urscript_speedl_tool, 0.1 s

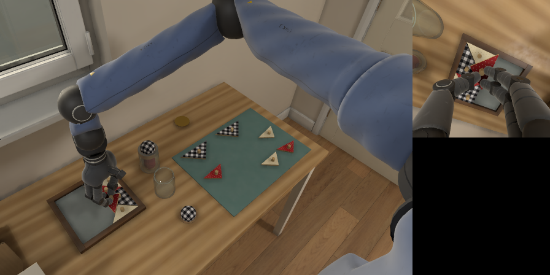R -262 833 529, 1 100 -1, -45 0 -89, 2, tips 0 -13 177, 15 15 178, -15 8 177. Camera 1691, 4 72 69, 100 -6 0

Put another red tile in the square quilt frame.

speedl(in_tool([-0.022, 0.020, 0.092, 0.00, 0.01, 0.05]), a=5)
rq_move(255)
set_thumb([0.000, 0.000, 0.000])
set_index([0.000, 0.000, 0.000])
set_middle([0.000, 0.000, 0.000])
